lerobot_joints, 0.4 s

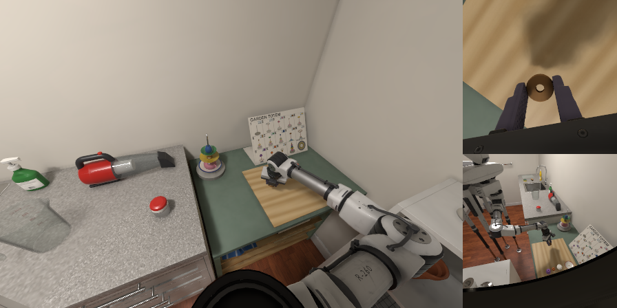R joints 59 86 -101 105 67 -70 -122, 792 -63 73, 32 -4 -95, -13 -99 0, 33. Torso joints 676. Base. Head 14 40. Camera 252 20 696, 74 18 -65, 23 -97 0
{"j1.pos": 59.1, "j2.pos": 86.3, "j3.pos": -100.7, "j4.pos": 105.4, "j5.pos": 67.4, "j6.pos": -70.2, "j7.pos": -121.6, "grip.pos": 30, "t1.pos": 675.5, "forward.pos": 0.0, "left.pos": 0.0, "turn_left.pos": 0.0, "pan.pos": 13.5, "tilt.pos": 40.3}

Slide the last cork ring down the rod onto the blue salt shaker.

{"j1.pos": 50.0, "j2.pos": 90.2, "j3.pos": -95.4, "j4.pos": 104.6, "j5.pos": 72.5, "j6.pos": -74.9, "j7.pos": -120.2, "grip.pos": 0, "t1.pos": 675.2, "forward.pos": 0.0, "left.pos": 0.0, "turn_left.pos": 0.0, "pan.pos": 13.5, "tilt.pos": 40.3}
